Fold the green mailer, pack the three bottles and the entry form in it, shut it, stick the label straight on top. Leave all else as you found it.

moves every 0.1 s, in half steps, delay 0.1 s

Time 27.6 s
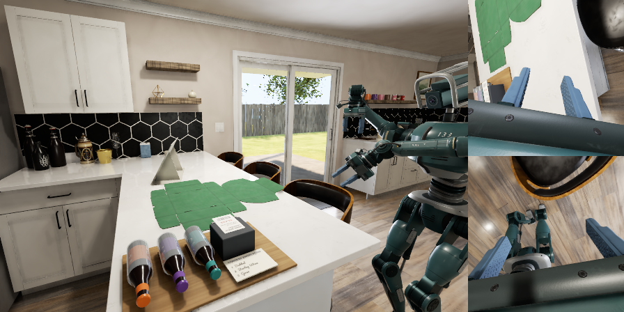C511 R659527546499600500483499599110e697489609 L607573474431567528568573491046e691524401

B514541482
B514541481
B514542482
B514542482
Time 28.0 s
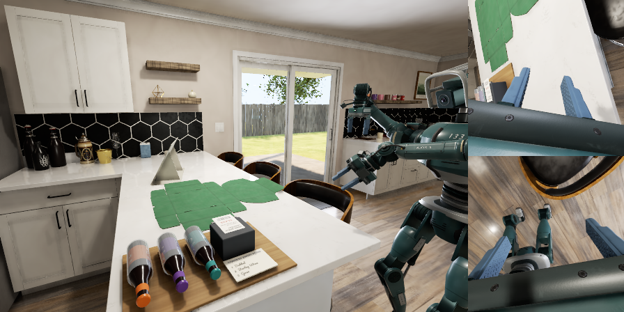C511 R658527533499600501488499599110e699489594 L603573464433567531567573487046e683524387

B514542482
B514542481
B515543482
B515543482
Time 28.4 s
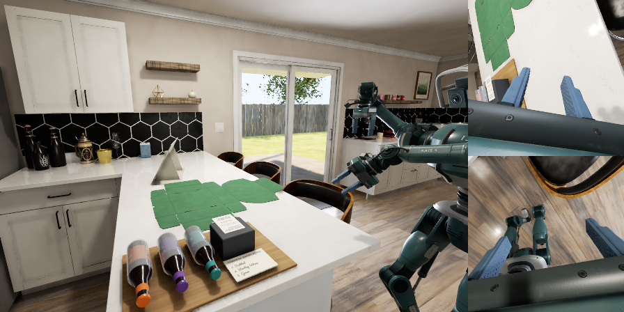C511 R657527520499600501493499600110e701489579 L598573454435567535567573484046e674524372

B514542482
B514541482
B514541482
B514541482
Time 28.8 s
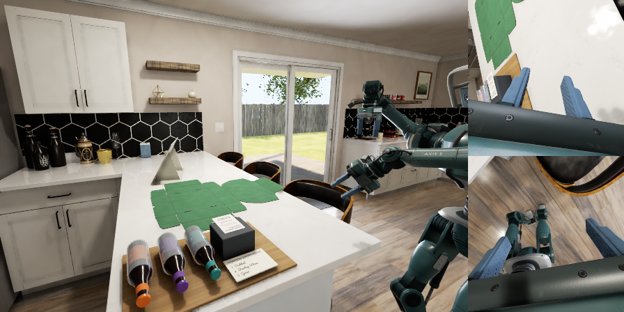C511 R655527506499600501499499600110e702489563 L592573443437567538566573480046e663524358

B513540482
B513539483
B513539484
B513538484
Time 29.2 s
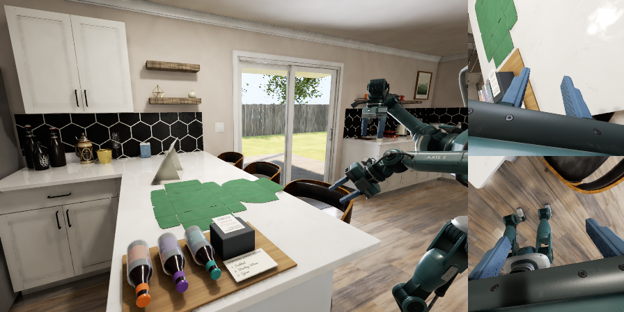C511 R652527494500600501504499600110e703489548 L586573434439567542565573477046e653524346

B513537484
B512536484
B512536484
B511535485
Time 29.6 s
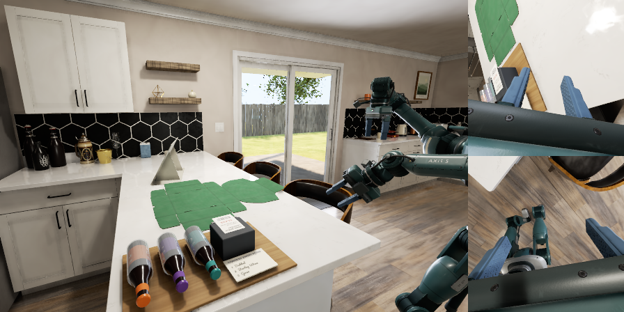C511 R649527482500600501509499600110e702489534 L580573426441567544563573474046e643524334

B511533486
B511532486
B511531487
B510530487
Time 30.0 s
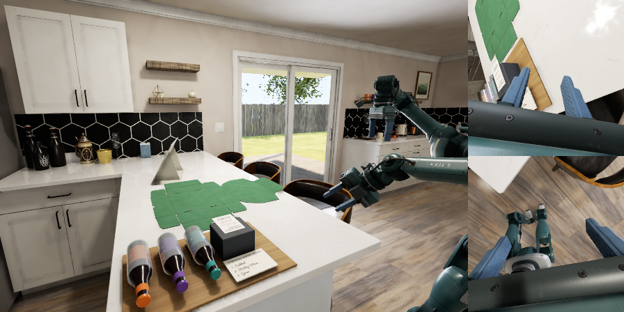C511 R646527472500600501513499599110e701489521 L575573419443567547562573471046e634524324

B509528488
B509526488
B508525489
B508524490
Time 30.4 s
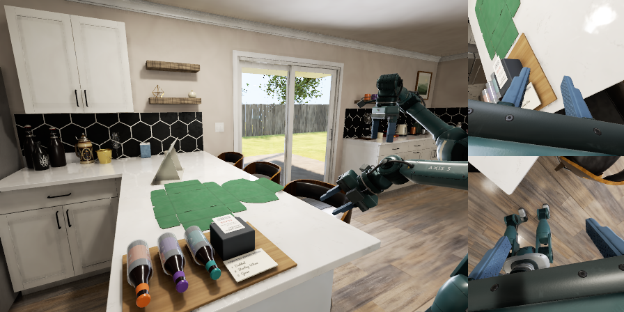C511 R643527464500600501516499599110e699489511 L570573413445567549561573469046e625524316

B507523491
B507521491
B506519492
B506517492
